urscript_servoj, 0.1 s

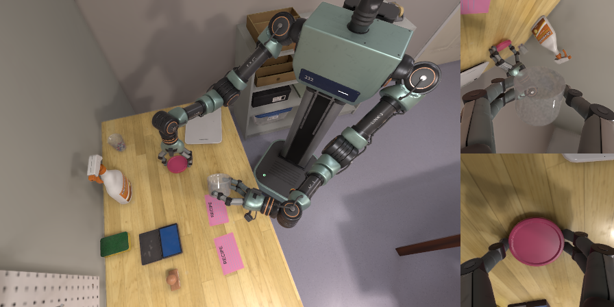R joints 40 22 68 -156 103 48, 619 -388 18, 13 10 -99, -57 82 1, 83, tips 0 -53 145, 12 46 146, -12 48 146. L joints 42 -15 53 -106 71 -33, 657 -130 167, 18 -98 -4, 75 11 65, 69, tips 0 46 145, 12 -39 146, -12 -41 146. Torso joints 744. Camera 882 46 907, -42 -26 -87, -55 84 1
servoj([0.6969, 0.3790, 1.1891, -2.7192, 1.7919, 0.8445]) # right
rq_move(88) # right
set_thumb([0.000, -0.053, 0.145]) # right
set_index([0.012, 0.046, 0.146]) # right
set_middle([-0.012, 0.048, 0.146]) # right
servoj([0.7352, -0.2595, 0.9284, -1.8413, 1.2424, -0.5812]) # left
rq_move(115) # left
set_thumb([0.000, 0.046, 0.145]) # left
set_index([0.012, -0.039, 0.146]) # left
set_middle([-0.012, -0.041, 0.146]) # left
set_torso([0.744])

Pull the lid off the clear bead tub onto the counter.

servoj([0.6875, 0.3761, 1.1966, -2.7250, 1.7838, 0.8464]) # right
rq_move(81) # right
set_thumb([0.000, -0.055, 0.145]) # right
set_index([0.012, 0.049, 0.146]) # right
set_middle([-0.012, 0.051, 0.146]) # right
servoj([0.7364, -0.2597, 0.9275, -1.8417, 1.2422, -0.5810]) # left
rq_move(145) # left
set_thumb([0.000, 0.008, 0.136]) # left
set_index([0.012, -0.010, 0.139]) # left
set_middle([-0.012, -0.011, 0.140]) # left
